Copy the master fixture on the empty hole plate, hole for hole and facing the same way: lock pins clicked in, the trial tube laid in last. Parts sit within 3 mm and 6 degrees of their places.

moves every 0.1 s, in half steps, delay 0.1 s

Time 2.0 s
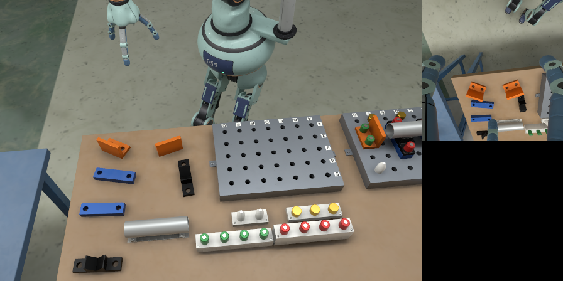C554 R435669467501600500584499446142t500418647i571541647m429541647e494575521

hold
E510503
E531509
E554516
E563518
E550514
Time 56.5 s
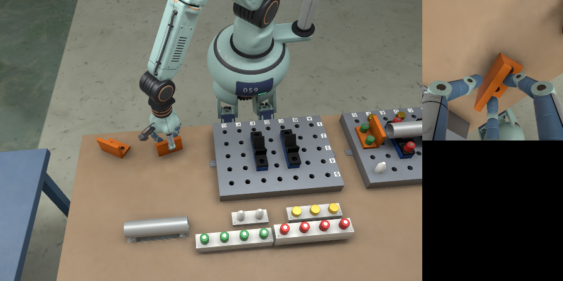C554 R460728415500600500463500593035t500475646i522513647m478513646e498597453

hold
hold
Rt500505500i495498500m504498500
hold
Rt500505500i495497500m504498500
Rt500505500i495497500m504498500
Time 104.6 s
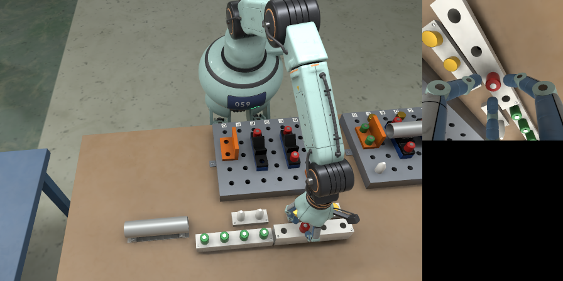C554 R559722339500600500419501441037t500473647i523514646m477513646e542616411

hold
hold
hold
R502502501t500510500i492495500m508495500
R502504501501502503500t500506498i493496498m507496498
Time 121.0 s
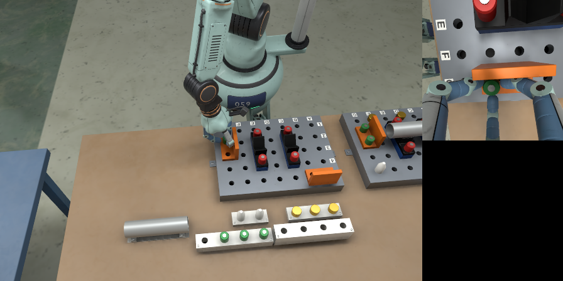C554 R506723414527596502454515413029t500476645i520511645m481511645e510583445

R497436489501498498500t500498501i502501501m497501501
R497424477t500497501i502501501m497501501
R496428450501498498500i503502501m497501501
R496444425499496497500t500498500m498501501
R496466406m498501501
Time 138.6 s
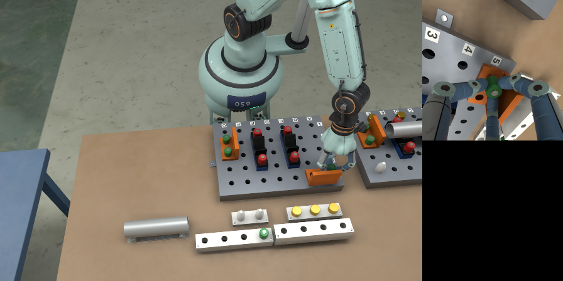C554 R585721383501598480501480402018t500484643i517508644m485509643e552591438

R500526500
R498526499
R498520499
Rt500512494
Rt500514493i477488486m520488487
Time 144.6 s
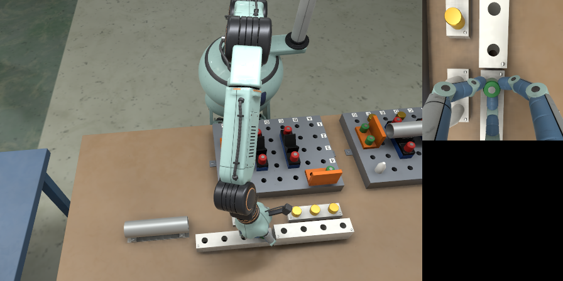C554 R531728336534594503462517409020t500481646i515509646m485509646e518622407

R500476500
R502458501500502500500
R502444501500506500500i482490490
R503438504502510501500
R509436509504518505500
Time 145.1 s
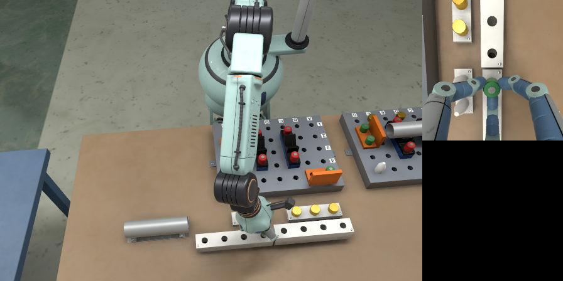C554 R531716336534594502458517411020t500481646i515509646m485508646e518615411

R515438515505528507500
R523442524503532506500
R530446533503534506500
R532454536504534505500
R538458539504532505500
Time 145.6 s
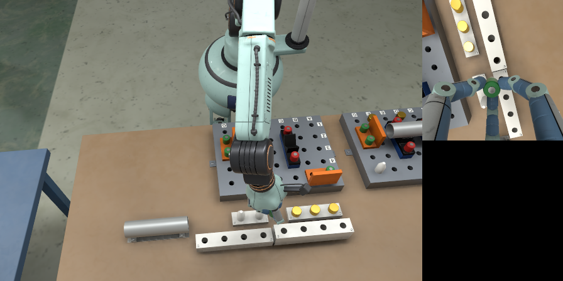C554 R538701343528596496433516428020t500481646i515509645m485508646e524599422

R540466543504532505500
R544468545503534504500
R543474547503534504500
R544478548501532503500
R544484548501532503500
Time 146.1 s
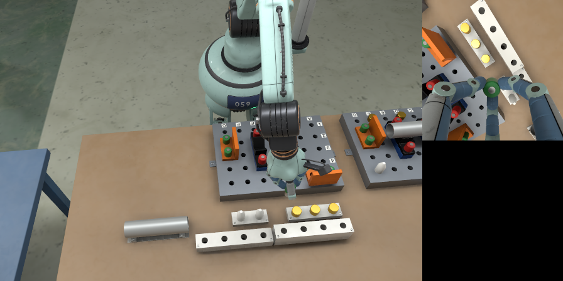C554 R548693356521597490413514453020t500481646i515509645m485508646e530587436

R548488550501534503500
R548494550501534503500
R548498550501534503500
R545506551499534502500i483490491
R544512548500532500500
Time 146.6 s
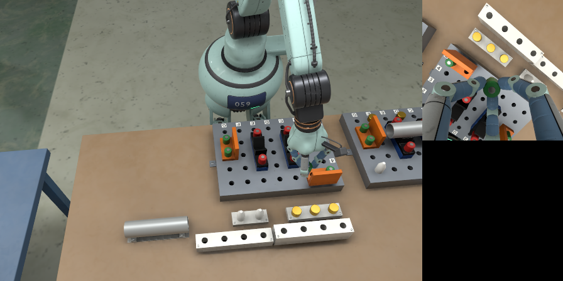C554 R561692370514598484402511483020t500481646i515509646m485508646e534581449

R543520547500532500500
R542530544498534499500
R538540539497534498500
R532548534497534498500
R523554524498532499500
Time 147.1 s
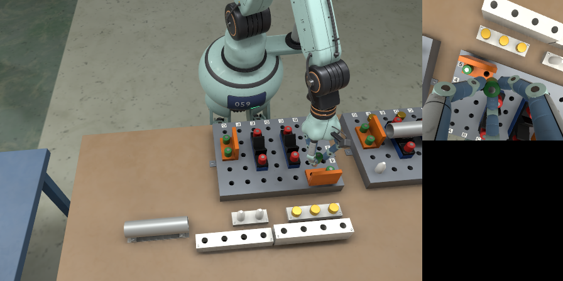C554 R571702381508597478402511515020t500481646i515509646m485508646e539580451

R515556515498530499500i484491491m518491490
R508550507497524498500
R503538504497514498500
R501520503498506499500
R500506500500502500500
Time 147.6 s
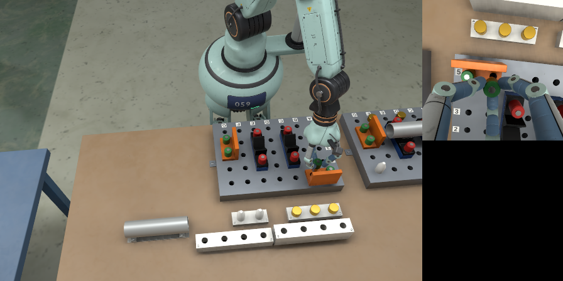C554 R572713384504597475406513532020t500481646i515509646m485509646e543584445

hold
hold
R497504496497500501500
R496510495495500502500
R497514496
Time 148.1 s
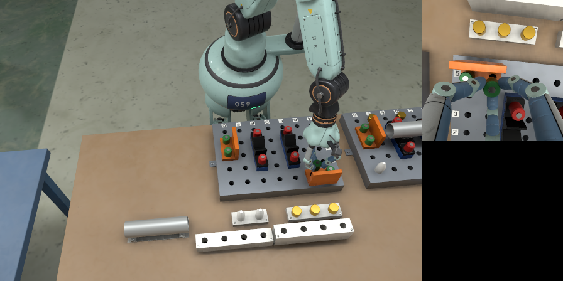C554 R572715383504596473406512532020t500481646i515509646m485509646e544584444

R500516500
R500518500
R500518500
R500516500
R499518502
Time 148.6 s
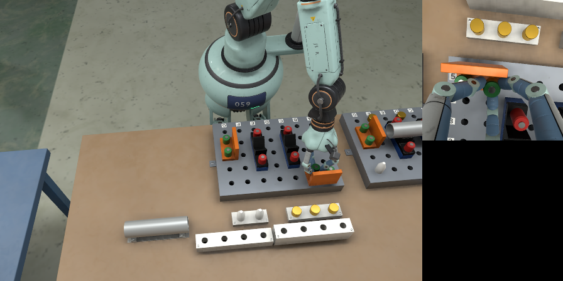C554 R572719383504596473406513532020t500481646i515509646m485509646e545586441

R499520502
R500520500
R500520500
R498522499
R499522497503500499500i482491490m518490490
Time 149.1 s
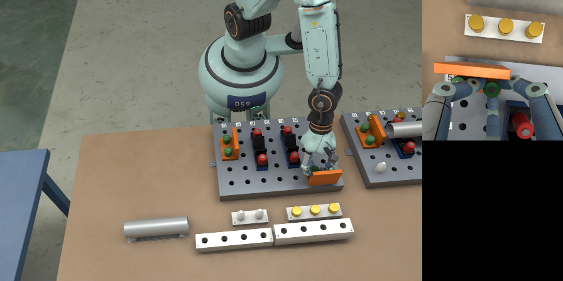C554 R572723383504596472406513532020t500481646i515508646m486509646e546588439

R499518497
hold
R500510500
Rt500514493i481491490m518489489
hold
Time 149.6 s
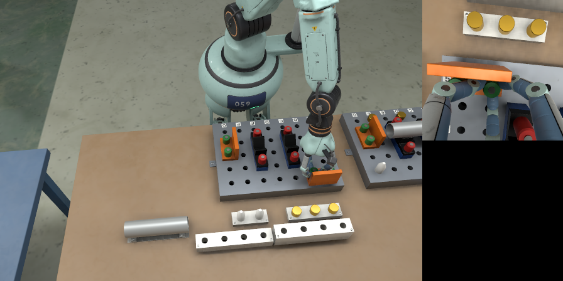C554 R572724383504596473406513532019t500481645i515508645m486509646e547589438

R499508497
R501502498t500515493i480491489m519489488
R500496500499500502500t500516493m520488488
R500494500i479490488
hold
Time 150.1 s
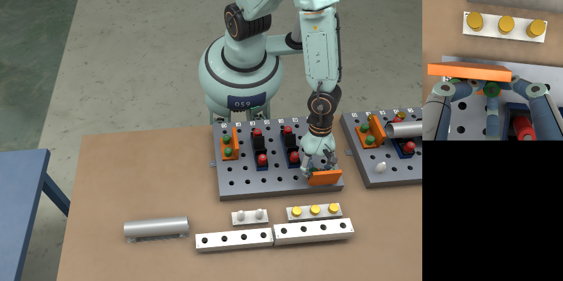C554 R572724383503596473406512532020t500481646i515509645m485509646e547589438

Ri480489488
Rt500514493i481490489m520488488
R500498500t500511495i486492493m515491492
Rt500504499i495497498m505497498
R499496502t500499500i501500500m499500500
R499498502t500497500i502502500m497501500
Rt500495499i504502499m496502499
R501500503
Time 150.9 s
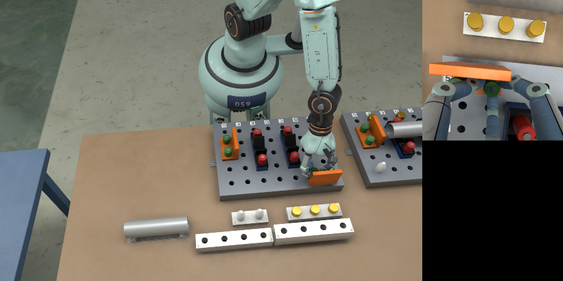C554 R572723383504596472406513532025t500478646i517510646m483510647e547589439

R500500504t500498500i503502500m496503500
Ri503502501
R499498502t500499501
R501486503i502501501
R500470504m499500500
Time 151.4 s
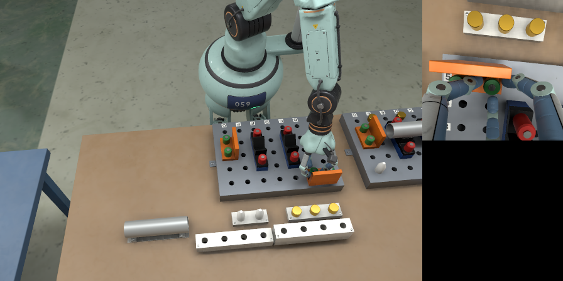C554 R572723383504596473406512532034t500475646i521513646m479513646e546588440

R500454504i501500500
R499442502i501500500
R500434500
R500434500
R500444500
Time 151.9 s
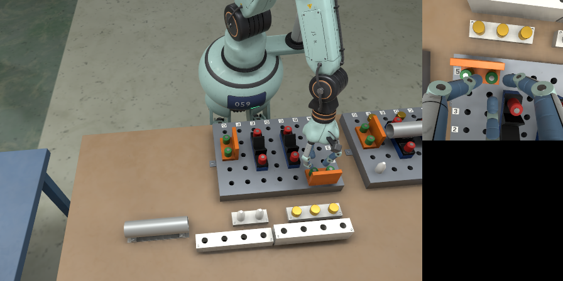C554 R572708384504596472406513532035t500474647i522513647m478513646e541580451

R500464500
R501482498
hold
R500500500
hold
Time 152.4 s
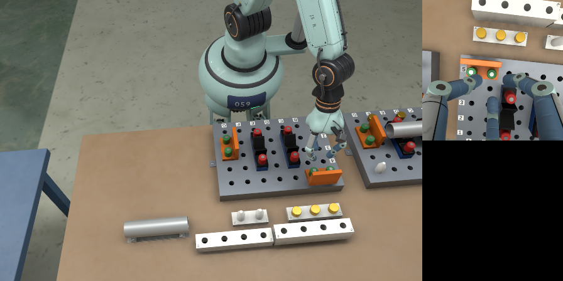C554 R572701384504596473406513532035t500474647i522513647m478513646e539579454

hold
B497496500
B493489500
B489481500
R495498502498500499500 B486475500
R497498501 B483471499
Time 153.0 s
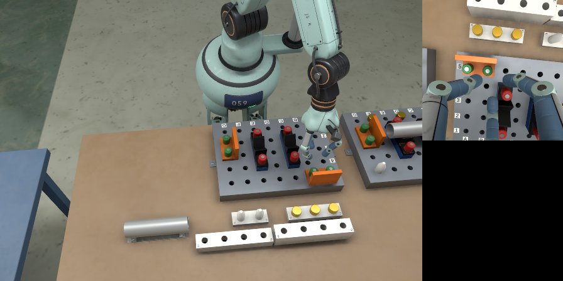C554 R566701387504596473406512532035t500474647i522513647m478513646e531579458

B482468499
B482469500
B483472500
B486476500
B490481500
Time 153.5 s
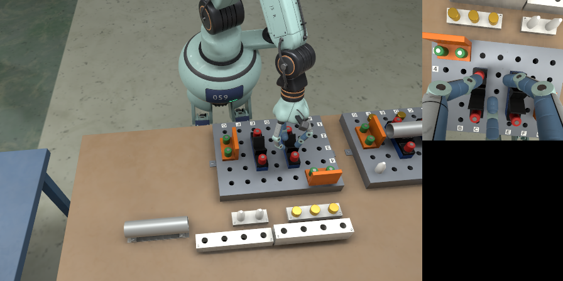C554 R548701395504596472406513532035t500474647i522513647m478513646e514579466

B494489500
hold
hold
hold
hold
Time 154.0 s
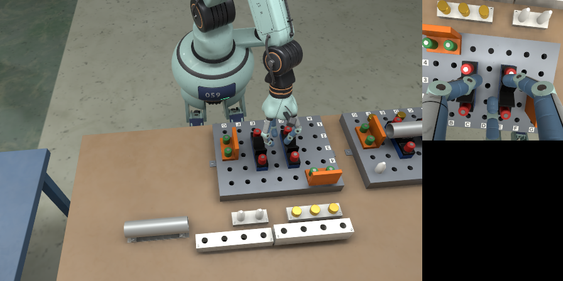C554 R544701397504596472406513532035t500474647i522513647m478513646e512579467

hold
hold
hold
R505498482503500499500t500498500i502501500m498501500
R510498462506502501500
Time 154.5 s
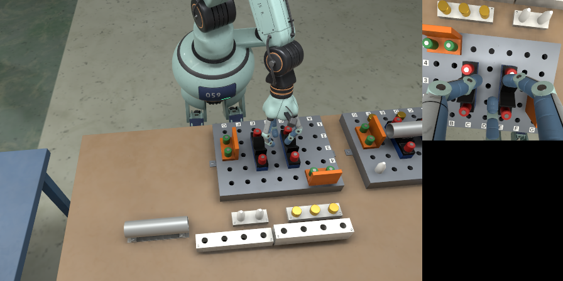C554 R544701396504596472406513532035t500474647i522513647m478513646e512579466

R515514440511504501500
R522530423513504501500
R524542417513504501500
R524548417513504501500
R522552420513504501500
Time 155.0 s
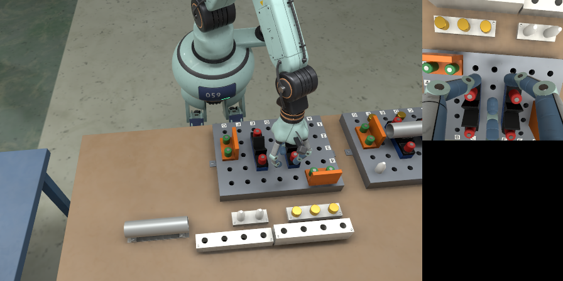C554 R550708378502599484407508536039t500472647i524514647m476514646e520593446

R521554422513504501500
R522560423513504501500
R520562427512504500500
R515560444509504500500
R510558462506504501500
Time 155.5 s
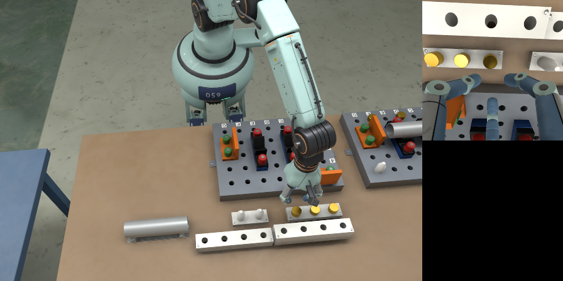C554 R556724358500600498408501540039t500472647i524514647m476514646e527618426

R506548481503502499500
R501538494500500500500
R500520500
hold
hold
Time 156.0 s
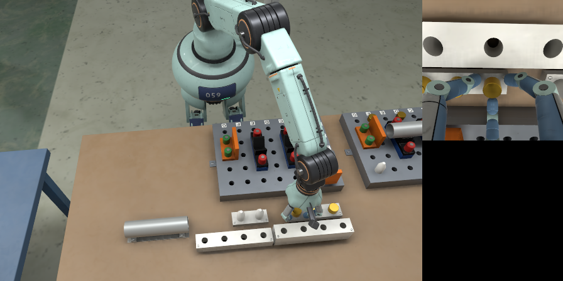C554 R558734355500600500409500541039t500472647i524514647m476514646e528625423

hold
R499500502t500505500i496498500m504498500
R499502502
R499502502501500498500t500505500i496498500
Rt500505500i496497500m504498500
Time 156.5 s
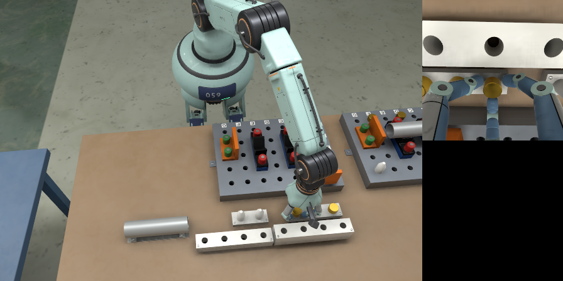C554 R557734355500600500409500541031t500477647i521512647m479512646e528625423

Ri496497500m504498500
Rt500501500i499499500m501500500
Rt500503498i495498497m504498498
Rt500507497i491495495m508495496
R502498501t500505498i493496497m506496497
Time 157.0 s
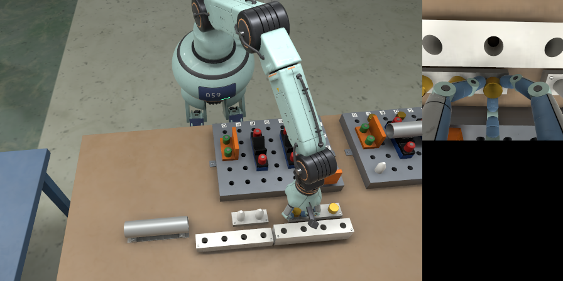C554 R557734355500600500409500541024t500480646i517510646m482510646e528625423

R502492501t500507497i492495496m509495496
R500474500t500507497i491494496
R499456502500498500500m510495495
R492434514500488500500
R485422531500476500500t500509496i489494494m511494494
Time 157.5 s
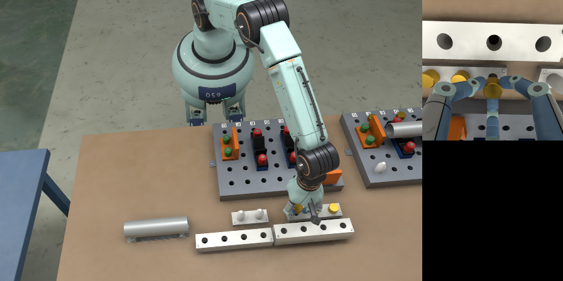C554 R557725356501600500407500538023t500481646i517509646m483510645e527619426

R474422550500472500500t500510495i487493493m512493494
R467434564502472501500t500511495i486492493m513492493
R463444575502470501500i486492493
R460454581502470501500t500511494i485492492m514491492
R458462584502470501500
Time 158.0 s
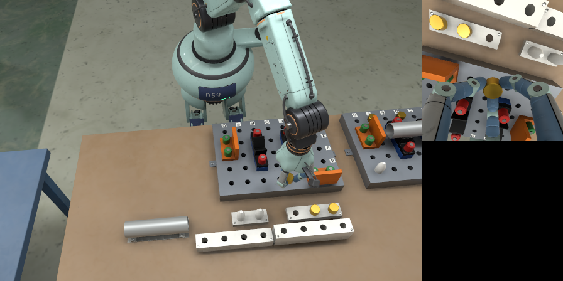C554 R548708374501600500401501511022t500481645i517509645m483510645e519597441

R456468587502470501500
R455478589502472501500t500512495i484491492m515491492
R454482591502470501500t500513494i483490490m517490490
R454490591502470501500t500514494i482490490
R455496589502470501500i483490490
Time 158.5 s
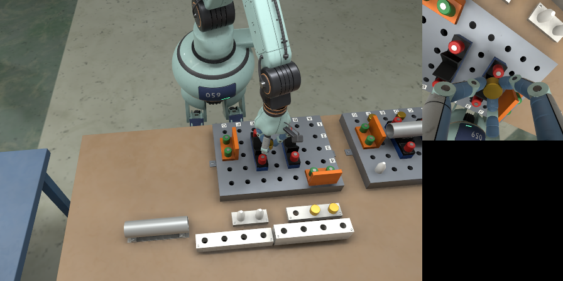C554 R535702398501600500402501482022t500481645i517509645m483510645e510582459

R454506591502470501500
R455516589502472501500
R458528584502472501500t500513494i484491491m516490491
R462542577502470501500
R469560563502470501500m515491492
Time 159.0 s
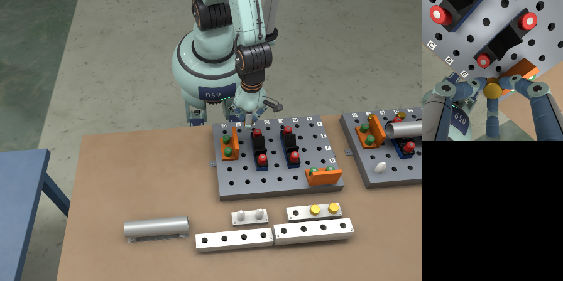C554 R522708421501600500410501455022t500481645i517509645m483510645e505576471

R478570547502474501500
R488564525500482500500
R495548509500488500500t500512495i485491492
R499524502
hold
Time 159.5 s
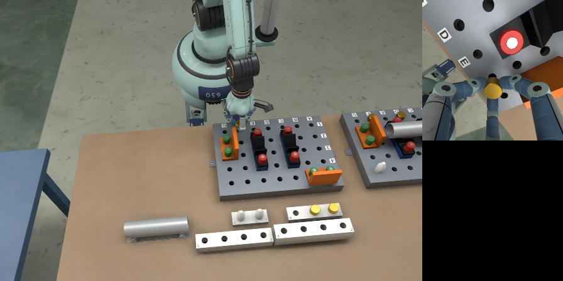C554 R519722428500600501419501442022t500481646i517509645m483510645e507580462

hold
R499504502t500511495i486492493m514492493
R499512502m513492493
R500516500
R501514498i487492493
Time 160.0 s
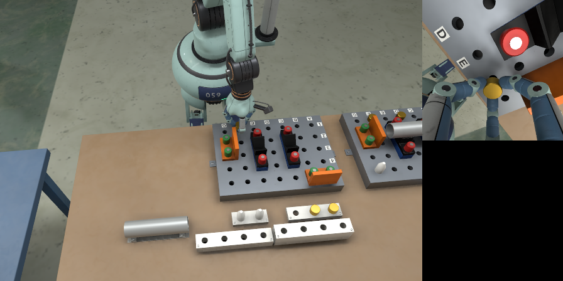C554 R519725428500600501419501442022t500481646i517509645m483510645e508582459

R500514500
R499512502
R500510500
R500510500
hold
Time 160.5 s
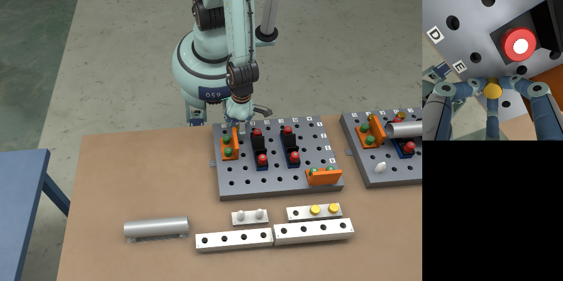C554 R519728428500600501418501442022t500481646i517509645m483510645e509584456

hold
R500502500t500508496i490494495m510494495
Rt500503499i496498499m503498499
Rt500499500i501500500m499500500
Rt500497500i503501500m497501500
Rt500495500i504502500m496502500
Rt500493500i505504500m494504500
Rt500492501i506504501m496503501
